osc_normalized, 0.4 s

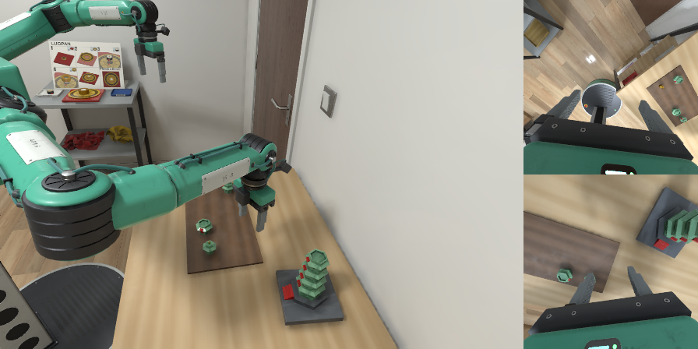R 394 -670 169, 0 0 -100, -19 -98 0, 62. L 578 -28 367, 0 0 -100, 0 -100 0, 110. Base. Camera -62 -1004 706, 68 47 -57, 61 -79 7

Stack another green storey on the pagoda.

[-0.028, 0.571, -0.201, -0.009, 0.001, 0.090, -0.13, 0.000, 0.000, 0.000, 0.000, 0.000, 0.000, -1.00, 0.000, 0.000, 0.000]
